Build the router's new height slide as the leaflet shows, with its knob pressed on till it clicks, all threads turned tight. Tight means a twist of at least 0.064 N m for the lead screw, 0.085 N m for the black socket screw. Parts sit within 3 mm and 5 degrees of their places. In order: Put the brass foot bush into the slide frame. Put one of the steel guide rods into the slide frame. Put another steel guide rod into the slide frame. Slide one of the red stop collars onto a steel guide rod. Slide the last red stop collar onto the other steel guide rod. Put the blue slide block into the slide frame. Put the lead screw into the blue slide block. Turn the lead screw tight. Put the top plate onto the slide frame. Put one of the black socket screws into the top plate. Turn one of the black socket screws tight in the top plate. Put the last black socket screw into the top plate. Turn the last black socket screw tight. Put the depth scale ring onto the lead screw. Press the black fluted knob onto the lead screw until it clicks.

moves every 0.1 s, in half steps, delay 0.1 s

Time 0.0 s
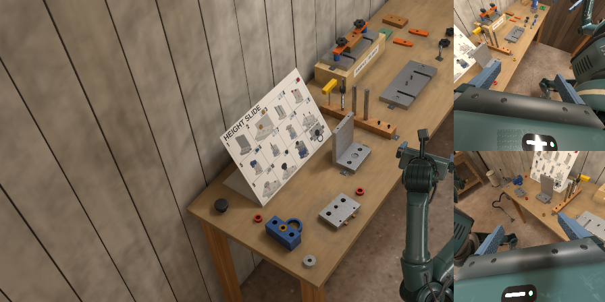C546 R670794597417550476472500596110e752831598 L589787504534548581590507457110e570826422

hold
B504501503
B514503510
B529506520
B543509529
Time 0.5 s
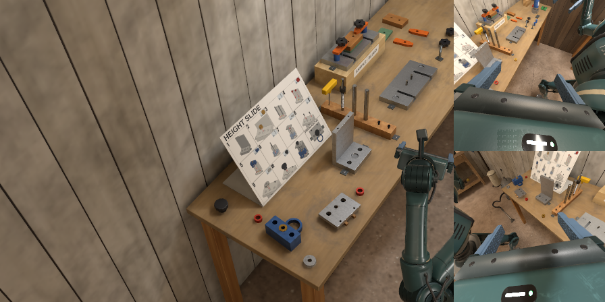C546 R666794599417550475470500596110e749831600 L587787504533548581591508459110e569826422

B553511536
B559513540
B561513542
B558513541
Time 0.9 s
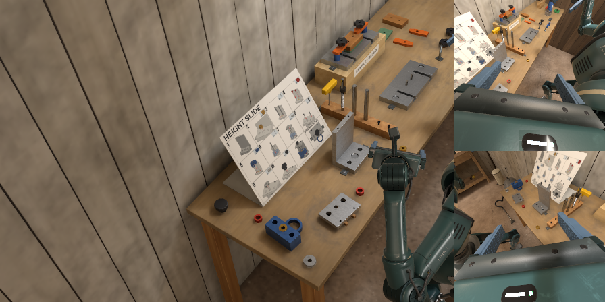C546 R641794610420550467462500592110e722831620 L570787508525548584594507467110e560826425

B552512537
B543510530
B531506521
B516503511
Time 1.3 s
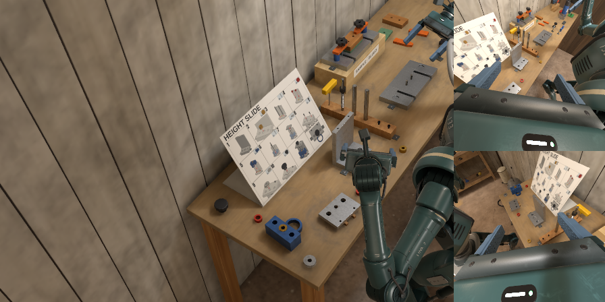C546 R607794620425550458451500587110e690831638 L549787511516548586597507478110e551826426

hold
hold
hold
hold
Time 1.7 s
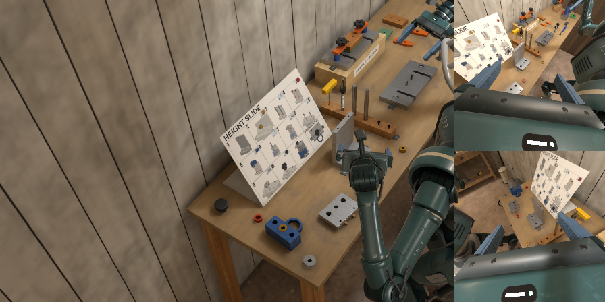C546 R605794621425550457450500587110e684831641 L548787510515548586598507480110e549826427

hold
hold
hold
R500506500 L500506500
R500520500e500520500 L500520500e500520500
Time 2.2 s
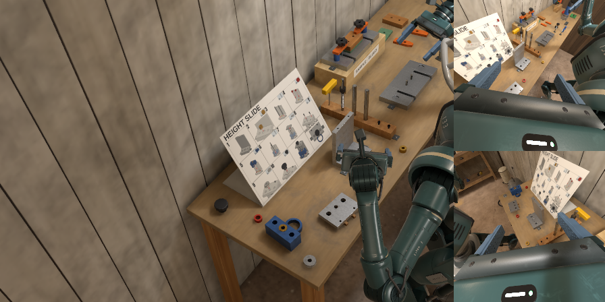C546 R605794621425550457451500587110e685831641 L548787511515548586598507480110e549826427

R500536500e499536502 L500536500e500536500
R500546500e499546502 L500546500e498544499
R500544500e499544502 L500542500e498542499
R500534500e499536502 L500534500e498534499
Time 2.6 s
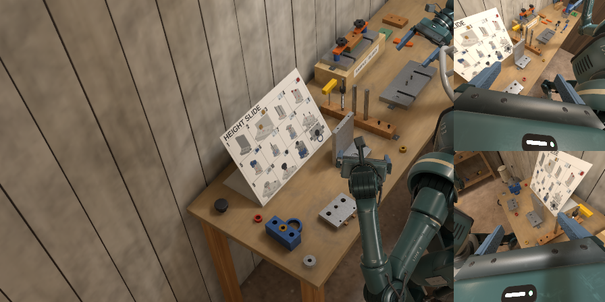C546 R605802621425550457451500587110e685838640 L548795511515548586598507480110e549832427

R500518500 L500518500
hold
hold
hold
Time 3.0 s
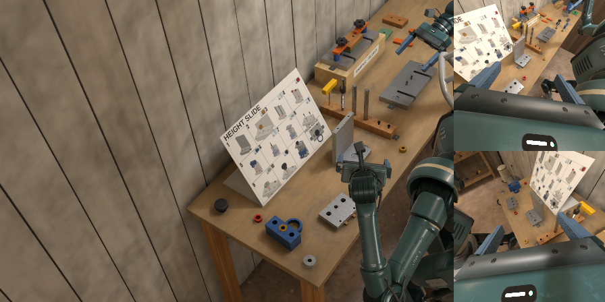C546 R605805621425550457451500587110e685842641 L548798511515548586598507480110e549837427

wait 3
L497504501501500498500
L492506504499498496500
L489510507500496494500e496510507
L488512511500496492500e494514511
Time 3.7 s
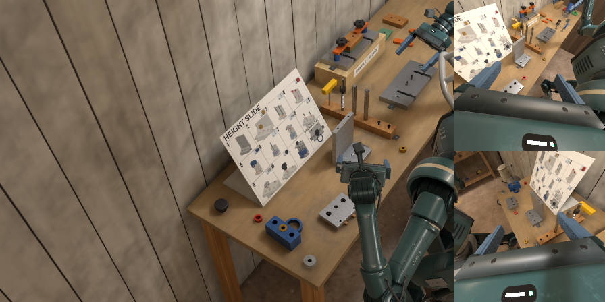C546 R605805621425550457450500587110e685842641 L547799511515548586598506480110e549837427

L485516514501496490500e496518513
L482520517499496489500e495518515
L481524519498494487500e491522520
L480528523498494485500e493526523
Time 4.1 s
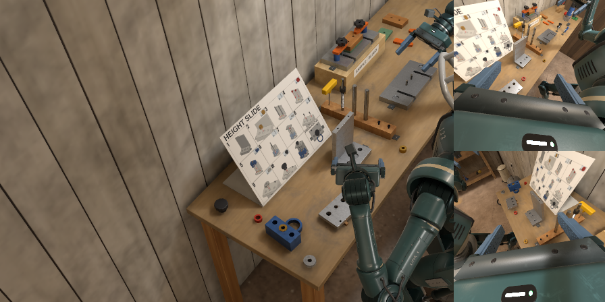C546 R605805621425550457451500587110e685842641 L544802514516547587599499483110e548841429

L480532529499496483500e492528525
L482534536497496482500e488528530
L485538541495496482500e487530534
L489540547495496482500e488530538
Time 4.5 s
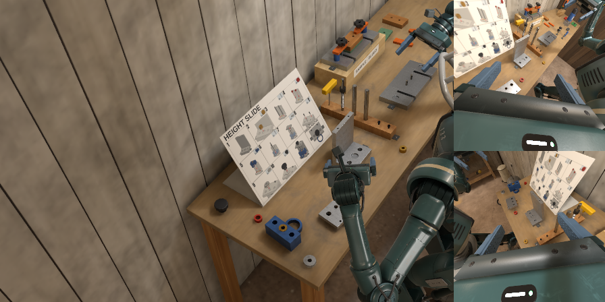C546 R605805621425550457451500587110e684842641 L541808519518546587598488486110e546846435

L494542553495498482500e487532542
L498542558495500484500e485530548
L505544563492502485500e483528553
L514544569490502484500e482526557
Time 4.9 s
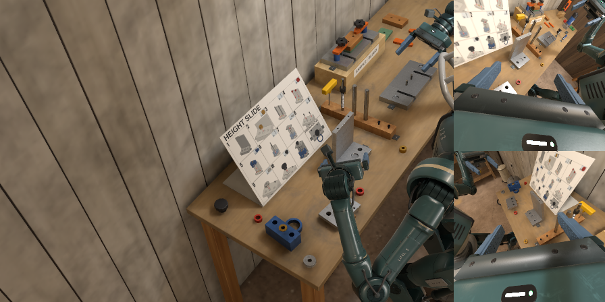C546 R605805621425550457451500587110e684842641 L539818531524547585596473488110e543853443

L521544572490504486500e481522559
L531542575488506490500e480518563
L539542577488508492500e481514567
L547540578487508496500e480512569
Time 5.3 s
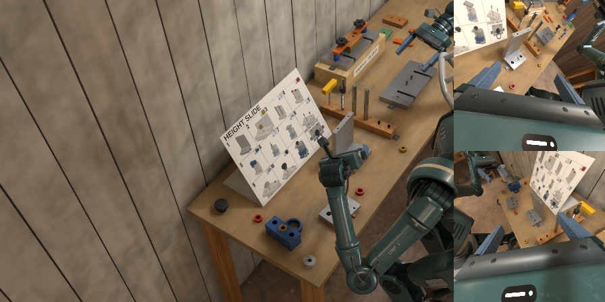C546 R605805621425550457451500587110e685842641 L542826544530550581592464488110e539857456

L554538576488508498500
L561538574487510502500
L564536568486512504500
L569536561487512508500e482492570
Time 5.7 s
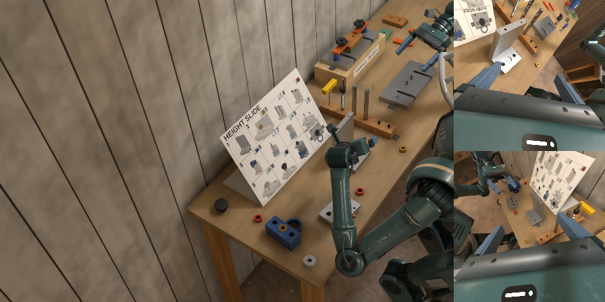C546 R605805621425550457451500587110e685842641 L552834560536556574591460486110e535859471

L572536556488510511500e483486566
L572536550488510513500e486482565
L570536543489512515500e490480566
L568536536490512518500e491478562
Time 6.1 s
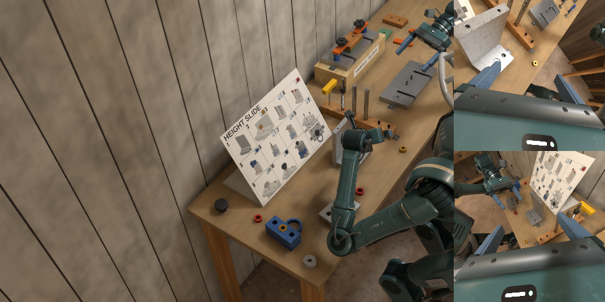C546 R605805621425550457451500587110e685842641 L569843575538567564592465482110e532856486

L564536529492510518500e492478558
L558536522492508518500e493476555
L551536518494508519500e495476549
L546534514496508520500e496474545
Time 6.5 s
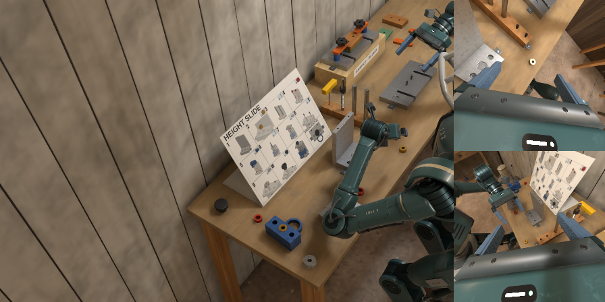C546 R605805621425550457450500587110e684842641 L582851581533576556594476477110e530852499

L541534511496508520500e498474541
L534532506497508518500e499476537
L528528505497506516500e500478534
L522524503498506514500e503480530
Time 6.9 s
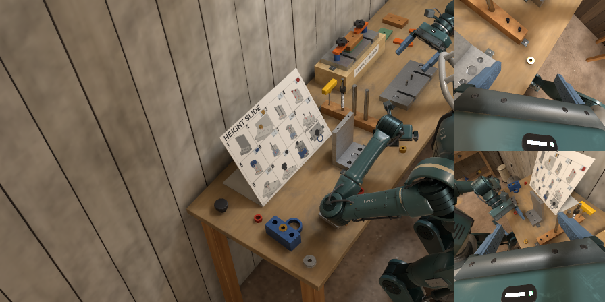C546 R605805621425550457451500587110e685842641 L591858584525581552595489472110e530846507

L518520502498506512500e501482523
L515518500499504510500e502486520
L509514499500502508500e500490513
L504508499500502506500e501492509
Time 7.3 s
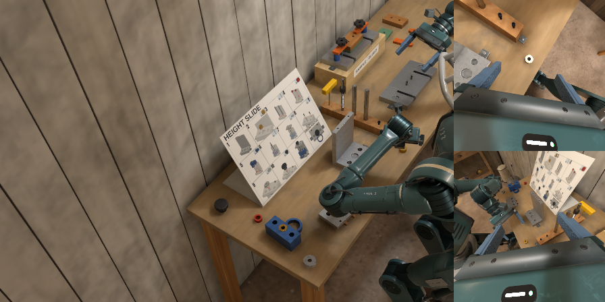C546 R605805621425550457451500587110e685842641 L595862584519584550595497468110e530843513

L504504499e501496504
L502502501
hold
hold
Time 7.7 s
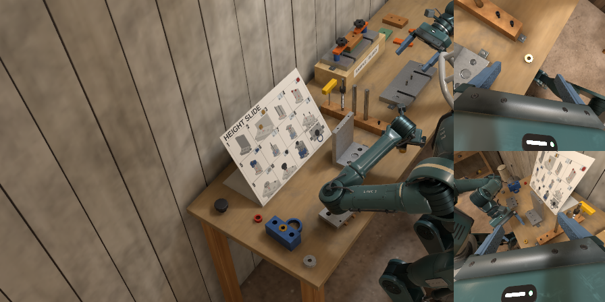C546 R605805621425550457451500587110e685842641 L596864584517585550595500468110e530842514

hold
R495504503501506496460 L503516509500500500460
R487508507505514491460 L507530517500500500460
R480514510507522485460 L509536519500500500460
R477518512508528482460 L507530517500500500460
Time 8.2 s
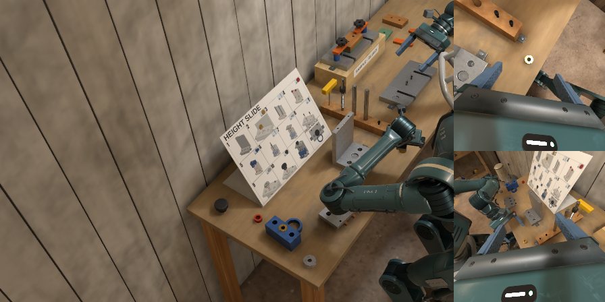C546 R603806622425553461455500589097e685841641 L596867586517585550595500467101e531843514

R473522512509532480460 L505518512500500500460
R471524512509532480462 L503508505
R467526513507532479500
R463530511505532478500
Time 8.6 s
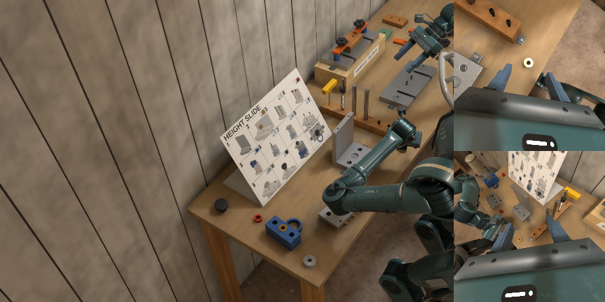C546 R598810624427565481475500597061e686832644 L598871589517585550595500467065e532845515

R461532511503532478500
R458536508503530478500
R458538508501530477500
R458540506500532479500e433488506
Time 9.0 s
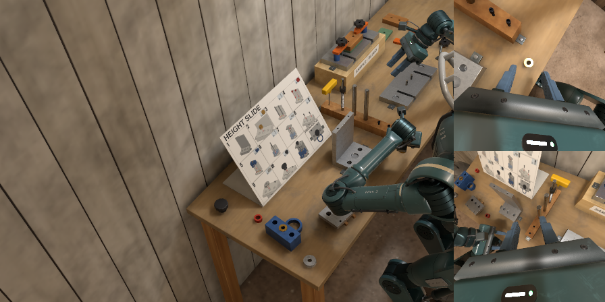C546 R590817626436577498497500600041e675828648 L597871589517585550595500467052e532845515

R463538505498532479500e448472507
R465538504496532478500e456464507
R471536506496532478500e460462506
R476534503494532479500e463462503
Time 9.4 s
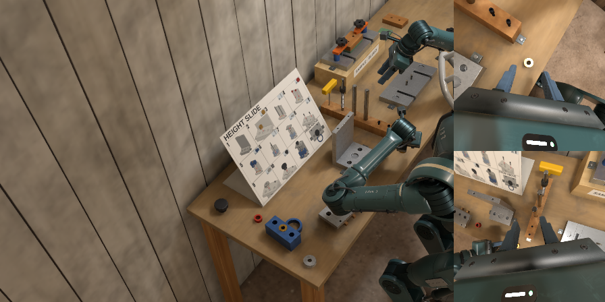C546 R582825628450586510520500598041e663823649 L597871589517585550595500467052e532845515

R484530503494530479500e466462500
R489526503493528481500e471470499
R491520503494522486500e479478500
R493514502495516490500e485484500
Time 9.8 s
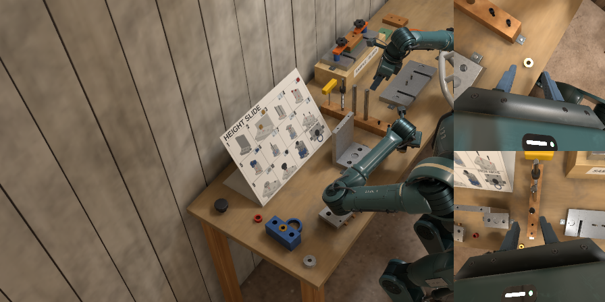C546 R578831628464592515539500592041e656815649 L597871589517585550595500467052e532845515

R498506499497508495500e496488501
R500502500
R500500500500500500500
hold
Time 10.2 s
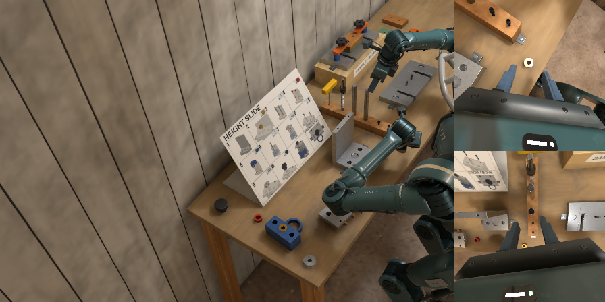C546 R577834629472595516548500588041e654813649 L597871589517585550595500467052e532846515

hold
L503518511
L507536525
L509546532
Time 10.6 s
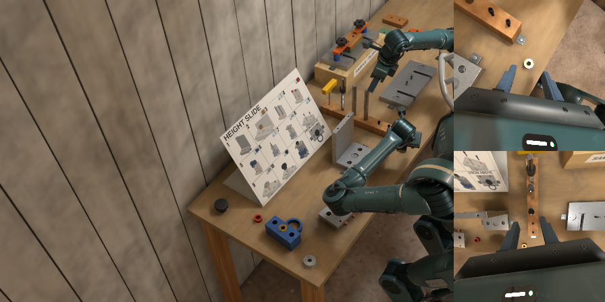C546 R577834629472595516548500588041e654813649 L598874590517585550595500467052e533846516

L507542530500500500488
L507536523
L505526516
L503514509
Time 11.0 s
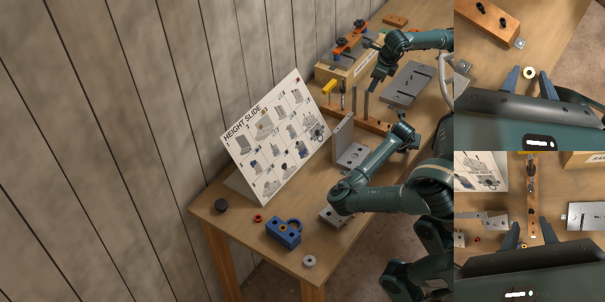C546 R577834629472595516548500588041e654813649 L599882596517585550595500468040e536850518

hold
hold
hold
L500500500500500500460
hold
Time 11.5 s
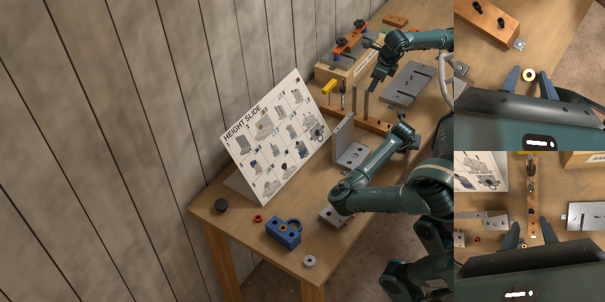C546 R577834629472595516548500588041e654813649 L600883597517585550595500467040e537851518

hold
hold
hold
hold
L500490500
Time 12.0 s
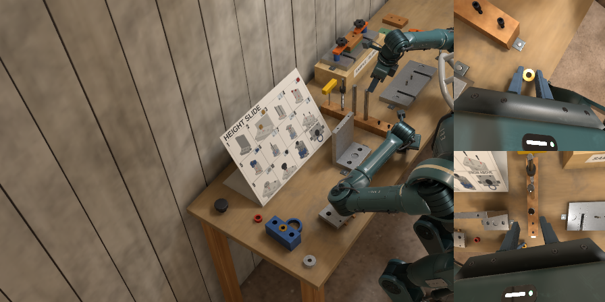C546 R577834629472595516548500588041e654813649 L600883597517585550595500467024e537851518

L500474500
L484458499500492500500
L454448498500482500500
L426452496500472500500
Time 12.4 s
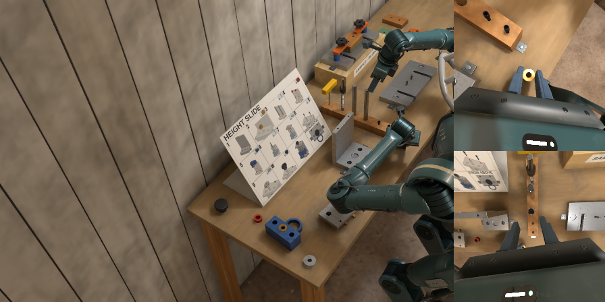C546 R577834629472595516548500588041e654813649 L599878597516585550595500469024e536849519

L406464493500468500500
L395478488500466500500
L392486485500466500500
L394494483500466500500
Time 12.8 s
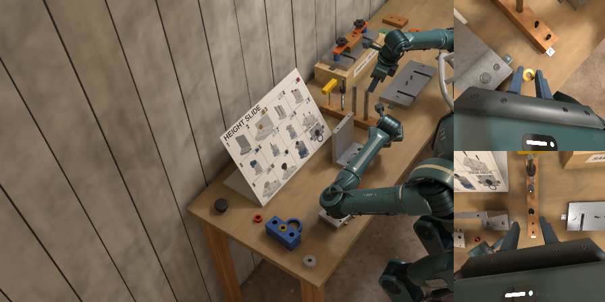C546 R577834629472595516548500588041e654813649 L578870594504585553600500494024e530845512

L398500483499466502500
L414510486499470502500e487492456
L440518492500480500500
L468518496500488500500
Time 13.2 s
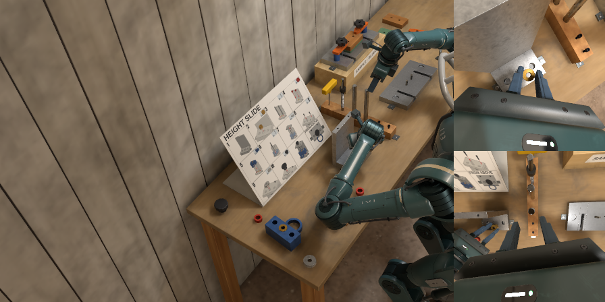C546 R577833629472595516548500588041e654813649 L558870591492585552599500516024e526843501

L486512498
hold
L498500499
hold
hold
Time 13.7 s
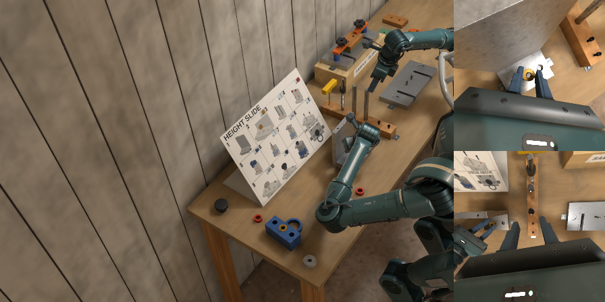C546 R577834629472595516548500588041e654812649 L555873591490585552598500519024e525843498

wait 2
L502514501
L502528501
L502528501
L500518500
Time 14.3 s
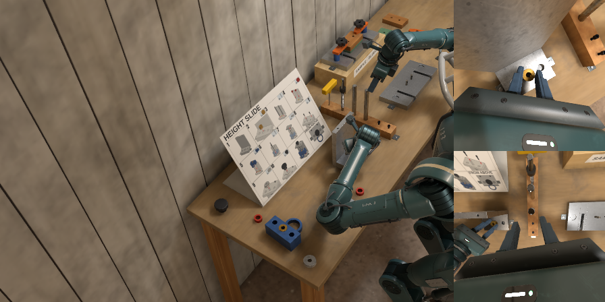C546 R577834629472595516548500588041e654812649 L555876591490585552598500519024e526845498

L500512500
L500516500
hold
hold
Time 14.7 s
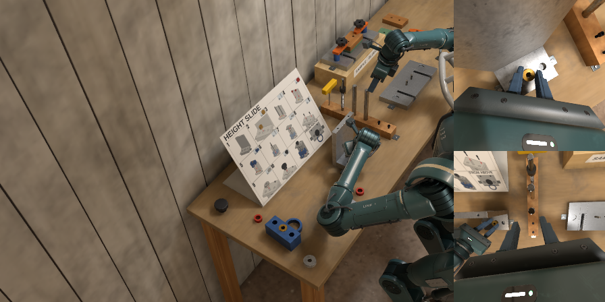C546 R577834628472595516548500588041e654812649 L555878591490585552598500519024e526846497

hold
L500500500500500500500
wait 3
L500500500500500500513
hold
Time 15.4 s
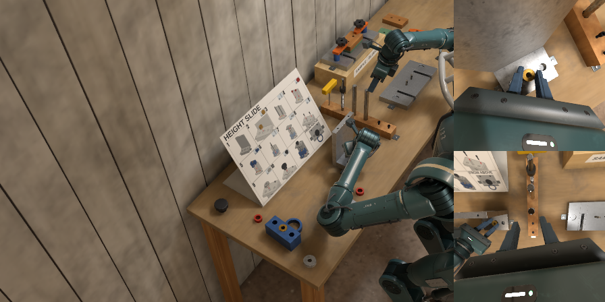C546 R577834629472595516548500588041e654812649 L555878591489585552598500519024e526846497

hold
hold
hold
hold
R496524507
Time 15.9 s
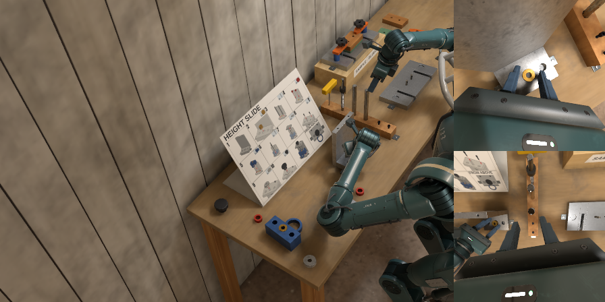C546 R577834629472595516548500588041e654812649 L555878591489585552598500519037e526846497

R489548513499502502500
R486562519
R486560519499500502488
R488548513
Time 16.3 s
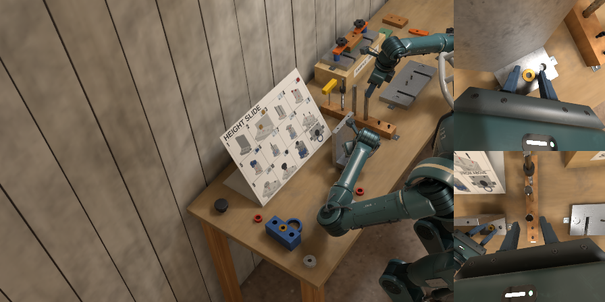C546 R575843631471594516549500587041e655816649 L555878591489585552598500519037e526846497

R489536507
R493518502
R497506501
hold
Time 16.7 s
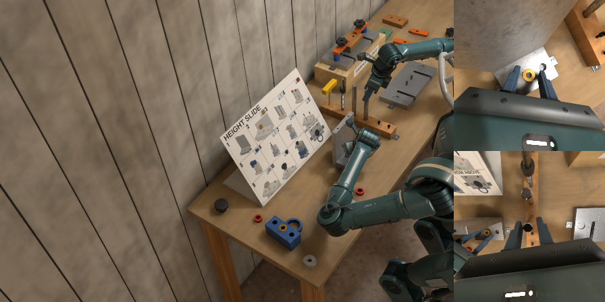C546 R573850633471594516549501587029e656820649 L555878591489585552598500519037e526846497

hold
R500500500500500500470
hold
hold
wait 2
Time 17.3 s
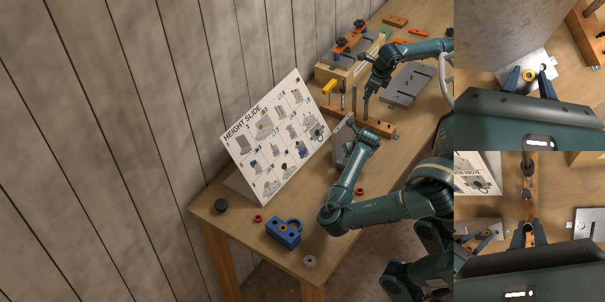C546 R573850633471594516549501587015e656820649 L555878591489585552598500519037e526846497

hold
L502488492
L507466477
R500490500 L501452463500492500515
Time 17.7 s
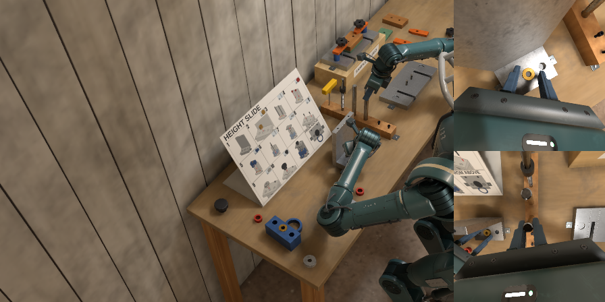C546 R573850633471594516549501587015e656820649 L555877590490585552598500519037e526846497

R500474500 L490454459502478501500
R500458500 L478462457504466501500
R500446500 L467468458504462501500
R499444483500494500500 L457470457504460501500
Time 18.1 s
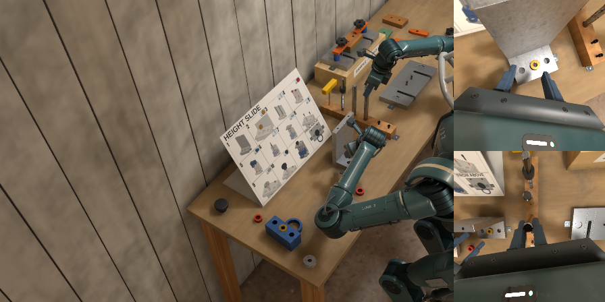C546 R573844633471594515548501587015e655818649 L553868581480584551593500536052e524843493

R495446448500482500500 L446474458504460501500
R487460414500472500500 L438478457503460503500
R477478394500468500500 L430480457501462503500
R468496389500468500500 L423482457501462503500
